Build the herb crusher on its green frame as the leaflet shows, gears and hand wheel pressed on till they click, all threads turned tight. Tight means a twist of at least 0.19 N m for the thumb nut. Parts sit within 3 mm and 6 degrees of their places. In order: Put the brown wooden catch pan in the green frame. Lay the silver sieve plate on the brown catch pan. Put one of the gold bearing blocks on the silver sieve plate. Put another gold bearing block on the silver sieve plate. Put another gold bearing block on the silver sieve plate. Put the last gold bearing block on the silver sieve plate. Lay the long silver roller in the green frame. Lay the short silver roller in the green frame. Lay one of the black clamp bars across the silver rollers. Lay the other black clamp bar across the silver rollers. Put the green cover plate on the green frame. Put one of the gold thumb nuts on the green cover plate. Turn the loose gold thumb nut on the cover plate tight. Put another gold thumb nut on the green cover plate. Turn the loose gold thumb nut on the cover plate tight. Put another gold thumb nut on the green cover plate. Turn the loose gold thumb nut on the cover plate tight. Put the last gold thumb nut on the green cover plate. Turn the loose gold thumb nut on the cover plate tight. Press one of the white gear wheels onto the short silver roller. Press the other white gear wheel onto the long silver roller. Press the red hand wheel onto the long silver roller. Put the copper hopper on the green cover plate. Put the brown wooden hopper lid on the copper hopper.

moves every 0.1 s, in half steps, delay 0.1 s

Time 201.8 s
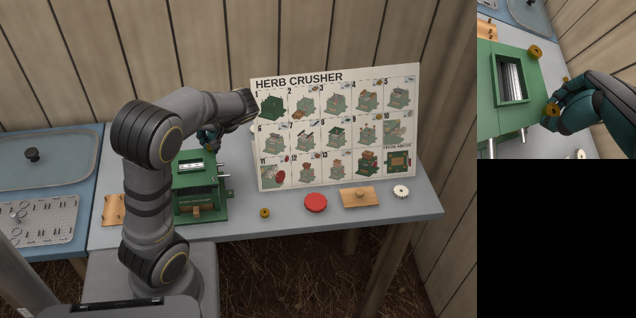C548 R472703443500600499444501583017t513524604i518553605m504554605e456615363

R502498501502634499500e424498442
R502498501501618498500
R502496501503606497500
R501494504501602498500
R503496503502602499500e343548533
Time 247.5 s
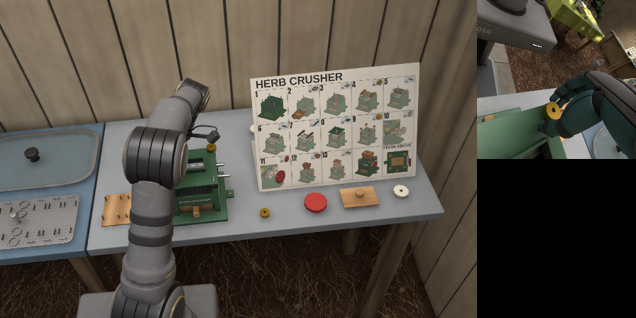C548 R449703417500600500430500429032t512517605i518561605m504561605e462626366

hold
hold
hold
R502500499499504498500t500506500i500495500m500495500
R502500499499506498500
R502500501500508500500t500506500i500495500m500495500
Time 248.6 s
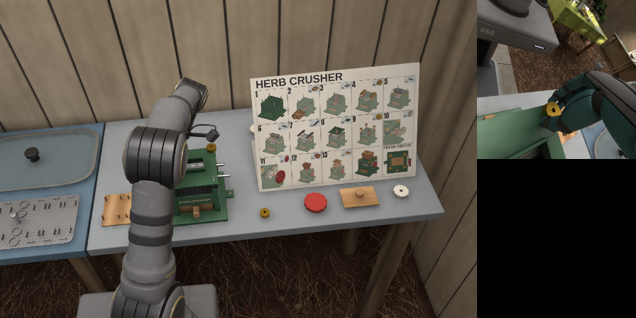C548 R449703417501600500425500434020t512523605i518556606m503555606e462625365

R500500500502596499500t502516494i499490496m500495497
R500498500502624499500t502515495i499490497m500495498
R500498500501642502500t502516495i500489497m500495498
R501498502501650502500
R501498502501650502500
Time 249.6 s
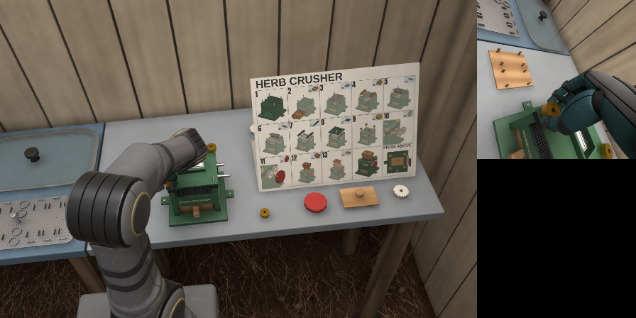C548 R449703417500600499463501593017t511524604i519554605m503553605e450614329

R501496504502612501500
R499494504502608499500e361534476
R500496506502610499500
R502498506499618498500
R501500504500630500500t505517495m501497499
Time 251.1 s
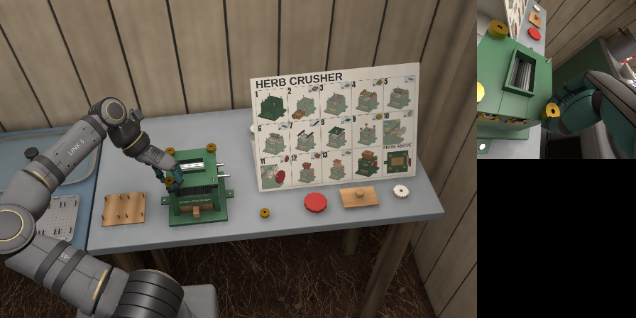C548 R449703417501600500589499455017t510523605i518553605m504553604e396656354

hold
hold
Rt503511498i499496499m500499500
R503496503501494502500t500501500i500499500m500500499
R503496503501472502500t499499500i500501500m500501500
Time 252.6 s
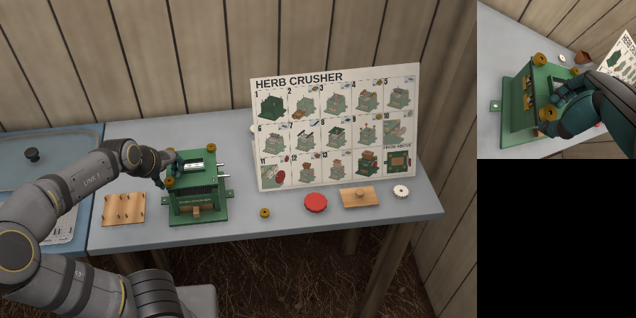C548 R449702417500600500543500590031t512517605i518561605m504561605e427620323

R504510499499394498500e645458516
R504508501499398498500e611476527
R504506501499396498500
R503502503500382500500
R503498503502364499500
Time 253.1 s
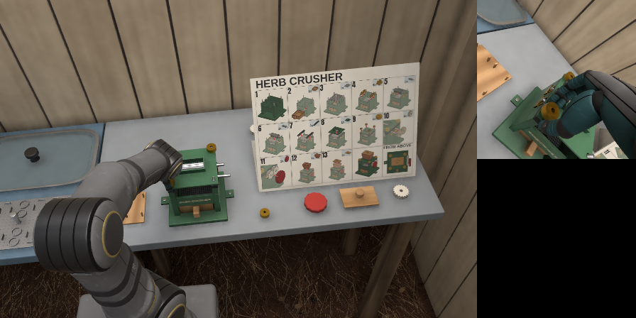C548 R449703416500600499471501596031t512517605i517561605m504561605e450615329

R503498503502352501500
R505498503501346502500
R504498501500344500500
R506498500500344500500
R504500501498344501500
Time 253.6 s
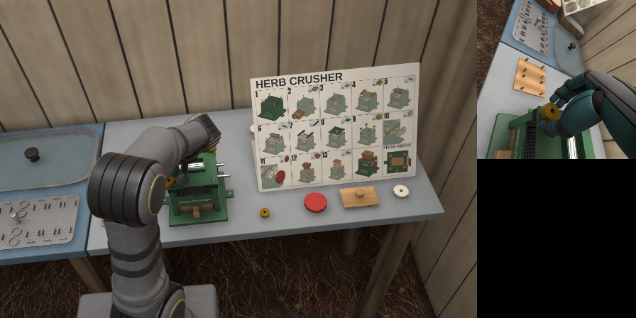C548 R449703417501600500403501523031t512517605i517561605m504561605e460618350

R504500501498348501500
R502500501498366499500
R504498501499392498500
R502498501499432498500
hold
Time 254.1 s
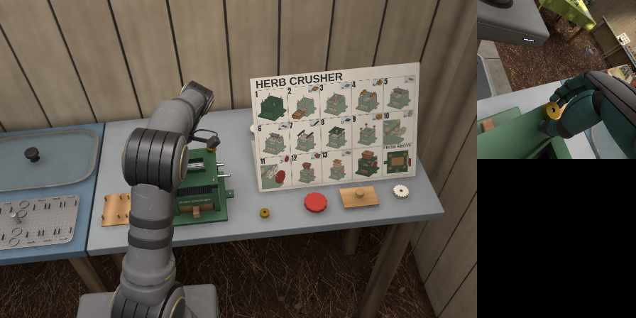C548 R449703417500600500425500434031t512517605i517561605m504561605e463626366

R500500500500488500500
R500498500
hold
hold
R502500501500504500500t500506500i500495500m500495500
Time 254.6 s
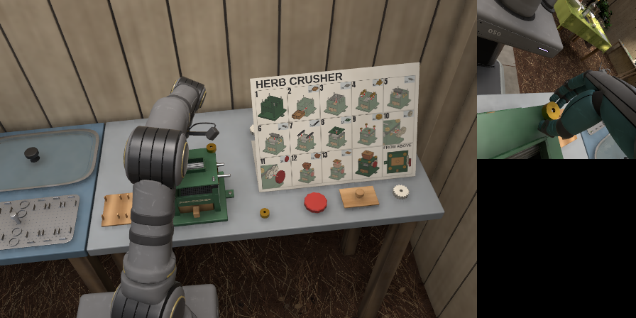C548 R449703417500600500432500427031t512517605i517561605m504561605e462626366

R502500501500506500500
R502500499500508500500t500506500i500495500
R500500500500510500500t500505500i500499500m500495500
R500500500500512500500t500504500m500501500
R501500502500518500500t500501500i500498500m500499500
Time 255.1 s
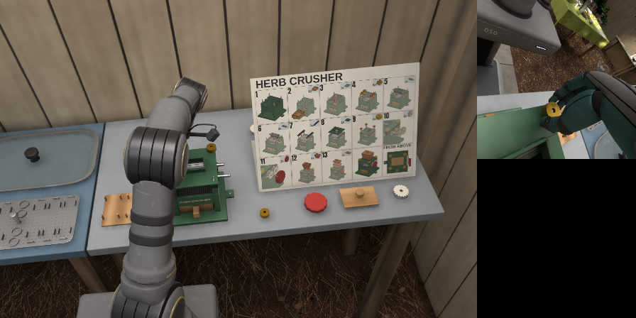C548 R449703417500600500428500431020t512524605i517557606m504556606e463626366

R501500502500536500500t501506498i500494499m500498499
R500500500500562500500t501511496i500490497m500495498
R500500500500596500500t501510497i500492498
R500500500500624500500
R501498502500642500500
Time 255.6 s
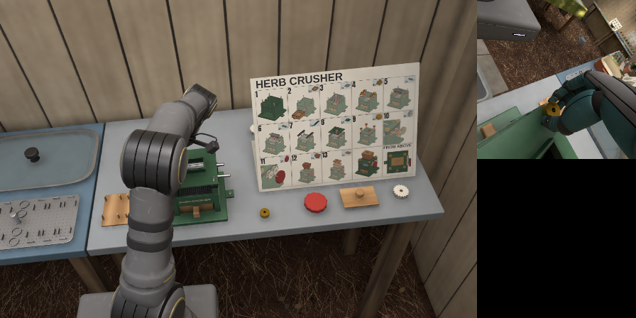C548 R449703417501600500402501482018t512525604i518555605m503555605e462621358

R501498502500650500500t501511497i499492498
R501498502502650501500t502512496i499491497
R501498502502650501500t502514496i499490497m500496499
R501500502502650499500m500497499
R503500503500650500500
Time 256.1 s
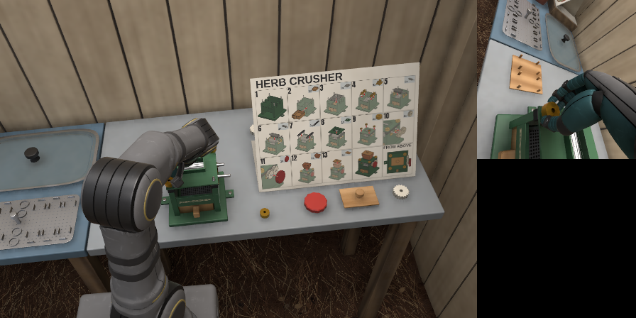C548 R449703417501600499437501577017t513525604i519555605m503554604e454615336

R503498503502636499500e442500419
R503498503502622501500
R501496504504612501500
R502494506504608501500e358534474
R502496506502610499500
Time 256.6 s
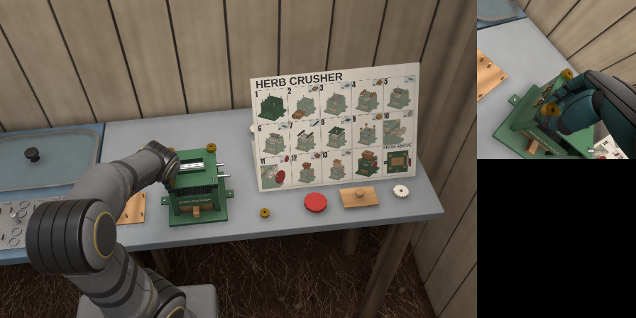C548 R449703417500600500509500600017t513524604i519555605m503554604e438616324

R502498506500618500500
R503502503498630501500
R503502503500642500500
R503504503500650500500
R503502503500654500500
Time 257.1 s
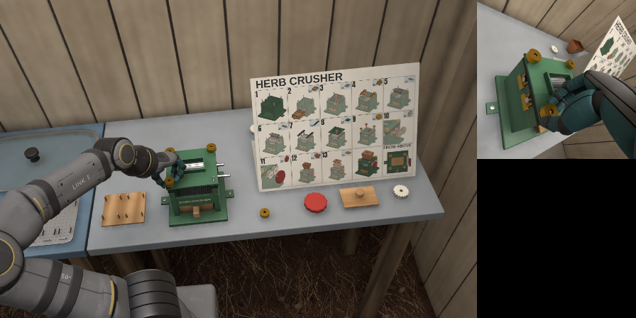C548 R449703417501600500589499545017t512523605i518553605m503553604e400642329

R503502503501654502500
R502502501500644500500t502516495i499494498m501500500e491564620
R502502501500624500500
R502500501500592500500e520510580
R502500499501554502500
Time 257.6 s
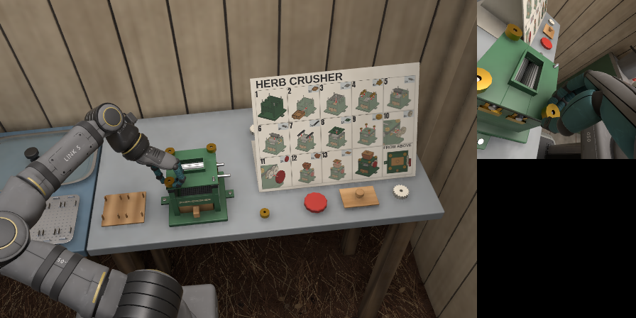C548 R449703417501600500593499463018t510523604i518552604m504554604e396656351

R500498500t505516495m500498500
hold
R500498500i499496499
hold
Rt503513496i500497499
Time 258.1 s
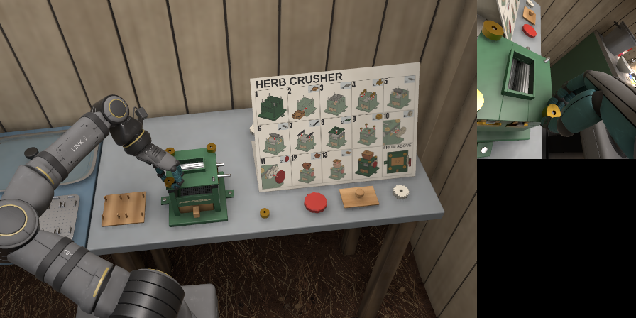C548 R449703417501600500588499453017t512523604i517552604m504554605e397655354

Rt501505499i500498500m500499500
R500496500499496502500t499500500i501500500m500501500
R500496500499474502500t500499500i500501500m500502500
R498496501499446502500t500499500i500503500m500503500
R496496499501408502500t500499500i500504500m500503500
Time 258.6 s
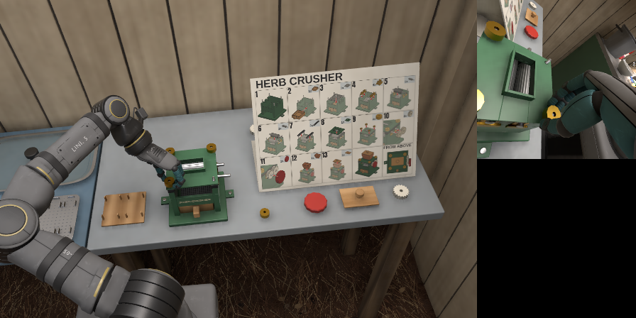C548 R450703417501600500593499463022t512520605i518553604m504556605e396654351

R496496499500378500500t499497500i500505500m500504500
R496496499500358500500i500503500
R498496499500348500500t499498499
R498498499500346500500i500502500m500501500
R498498499500346500500t501500500i500503501m500501501
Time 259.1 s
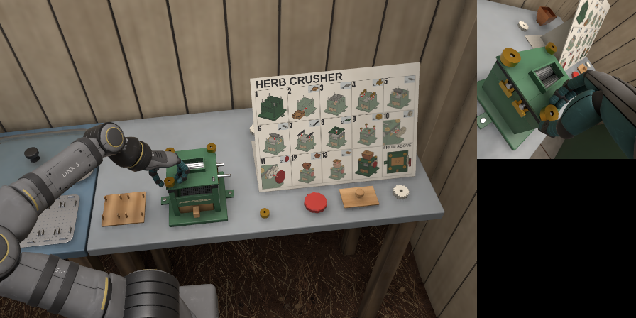C548 R449703417500600500584500554029t512517604i518557604m504559605e403637329

R498500499500358500500m500501500
R500504500500372500500e695392480
R502508499500386500500i500501500e678428500
R502508499499394498500e652456512
R504508499499396498500e620474524
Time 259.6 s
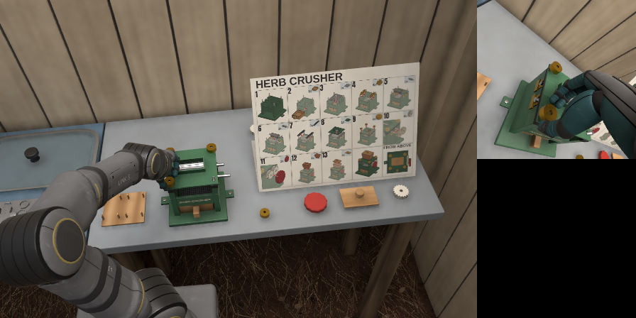C548 R449702417500600500509500600031t512517604i518560605m504560605e439616324

R504506499499394498500
R504504501500380500500
R503500503500364500500
R503498503502352501500
R503498503502348501500
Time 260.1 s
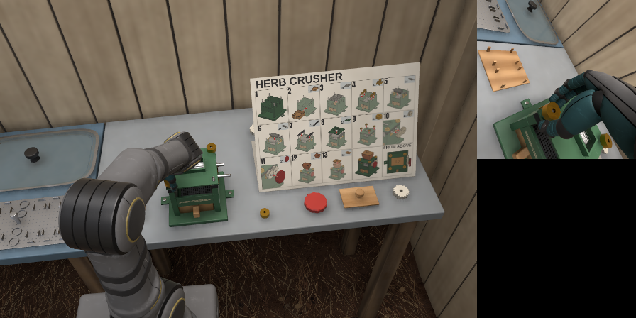C548 R449703417501600499430501572031t512517604i518561605m504560605e454615336

R504498501501346502500
R504498501498346501500
R506500500498346501500
R504500501498352499500
R504500501500370500500
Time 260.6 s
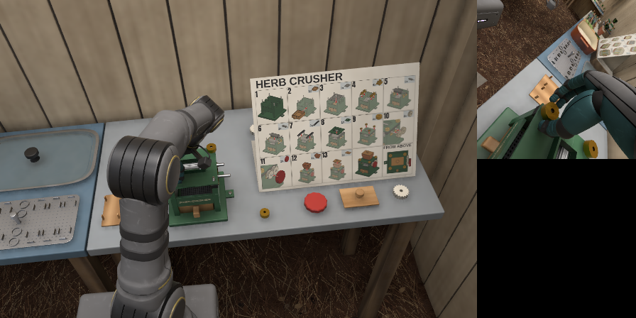C548 R449703417500600500404500472031t512517604i518561605m504560605e462621358

R504498501499396498500
R502498501500436500500
R502498501499468498500
hold
hold
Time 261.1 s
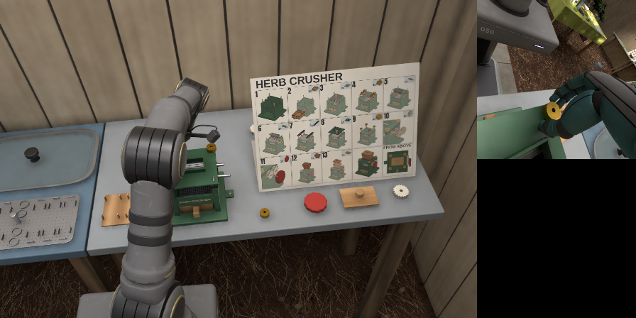C548 R449703417501600500428501431031t512517604i518561605m504560605e462625366

hold
Rt500504500i500497500m499498500
R500500500t500505500i500495500m499496500
Rt500505500
Rt500505500i500495500m500496500
Rt500504500i500501500m500496500
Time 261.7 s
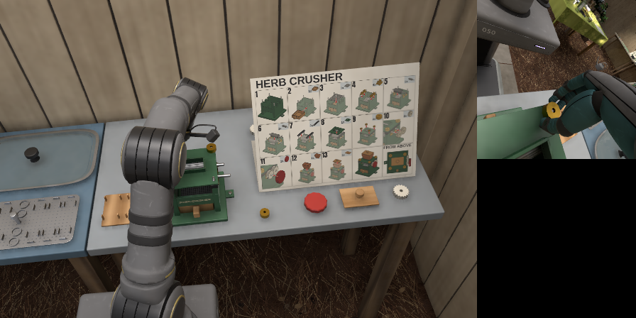C548 R449703417501600500428501431022t513522604i518557605m503557605e462625366

Rt500504500i500501500m500496500
Rt500500499i500498499m501500500
Rt501508497i500492498m501498499
Rt501514495i499488497m501496498
Rm500495498
R502500499500506500500
R502500499500530500500
R502500499500560500500
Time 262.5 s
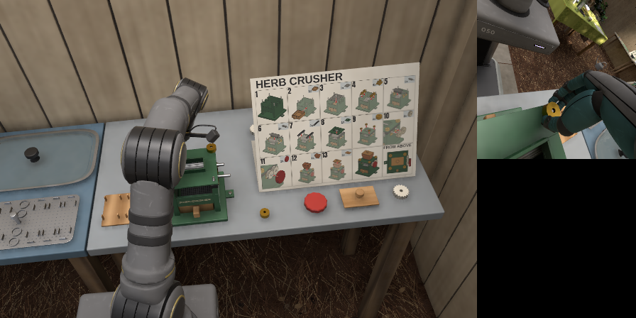C548 R449703417501600500425501434018t512525604i517555605m503555605e462625365

R500500500501598502500t502513496
R500500500501626502500
R501500502501642502500t503516495i500489497m500495498
R501500502500648500500t503518494i500488496
R501500502500650500500t503520494i500486496m500494498
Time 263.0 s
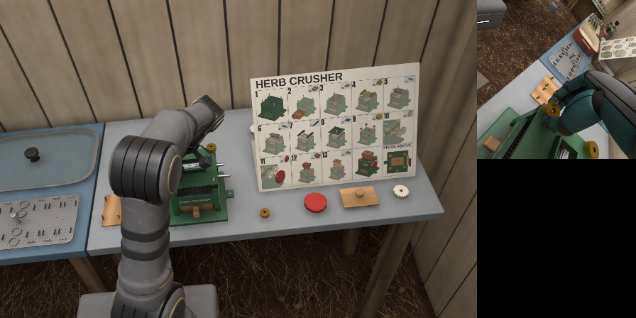C548 R449703417500600500401500512017t512525604i518555605m503554604e460618351

R501500502502652499500
R501500502502652499500t503519493
R501500502502648499500t503520493
R501500504502634501500e448500418
R501500504502620501500
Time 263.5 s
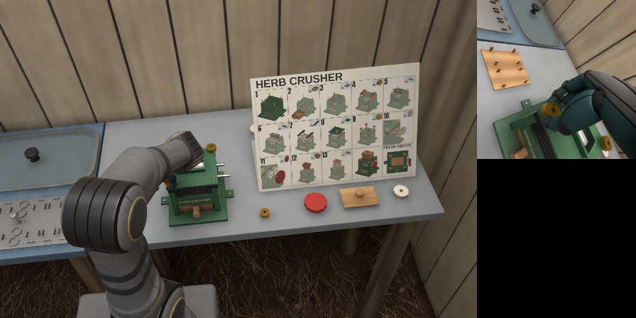C548 R449703416501600499461501592016t512525604i519555605m503553604e451614329

R501498504502610501500
R500496506502604499500e373528476
R500496506502604499500
R502498506500610500500
R502500506500624500500
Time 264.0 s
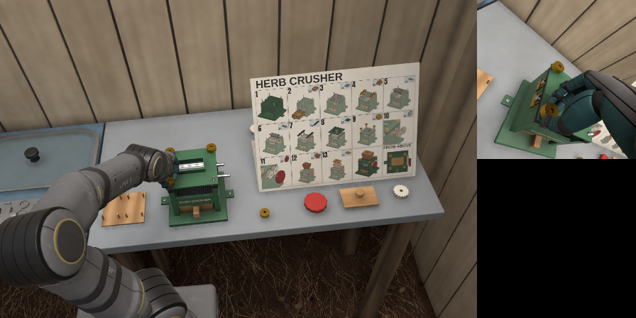C548 R449703417500600500535500594016t511525604i519554605m503553604e425621323

R504500505500638500500t505521492m501496498
R504502505500648500500
R504502505500648500500t507521493i498489496
R503502503500638500500
R503500503500622500500t511522492i498491496
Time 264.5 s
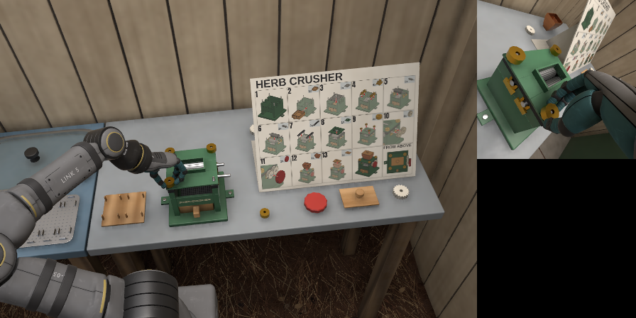C548 R449703417500600500597499523016t506524604i519551605m504553604e396648336

R502500501500606500500
R502500499501592502500t514523492
R501498498501578502500e514514567
R501498498501560502500t512523492i499494498
R501498498501538502500
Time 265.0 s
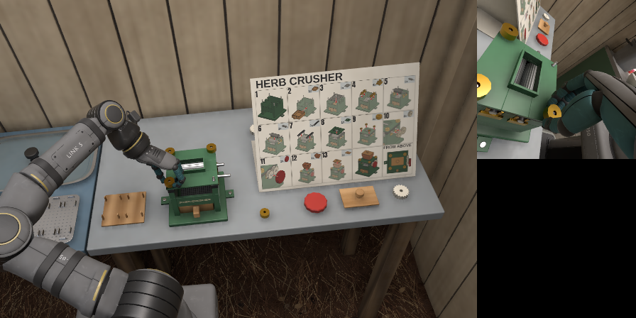C548 R450704418501600500592499461016t511523604i518550604m504554604e396656352

Rt509525491i499493498m500493498
R496496495499506502500t496518493i499492497
Rt493509497i499493498
Rm500495499
Rt495505498i499492497m500495499
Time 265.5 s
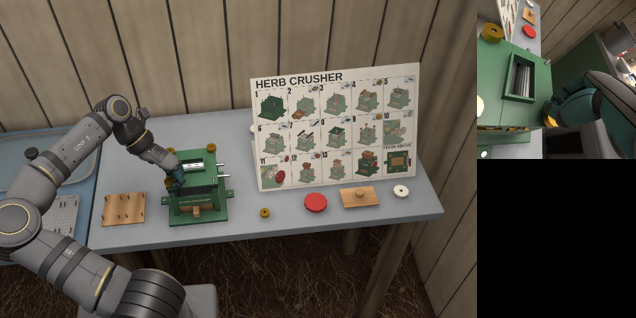C548 R451704418502600500588499453000t523541599i517546603m504550604e397656355

R491496497t494499501i500497499m500499500
Rt492486504i500508501m500508501
R491494497t490474505i501518502m500514501
Rt489471505i501519502m500515501
R487494498t487467504
R483494499501496502500t486465502i500506500
R481496500501474502500t484462501
